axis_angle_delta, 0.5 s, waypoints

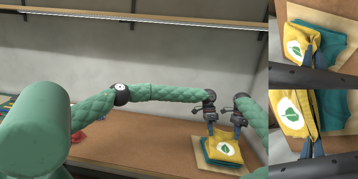R 932 -445 128, -27 -9 -96, 90 34 -28, 6. L 885 -319 128, -19 -29 -94, 91 31 -28, 7. Base. Camera -97 -348 680, 82 45 -35, 50 -86 7

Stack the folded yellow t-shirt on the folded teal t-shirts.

right position: 2.3 0.9 -2.6; rotation: -0.39 0.92 -0.05 3.8; gripper: 0.6
left position: 2.2 0.9 -2.6; rotation: -0.19 0.97 -0.16 3.8; gripper: 0.0
base: 0.0 0.0 0.0
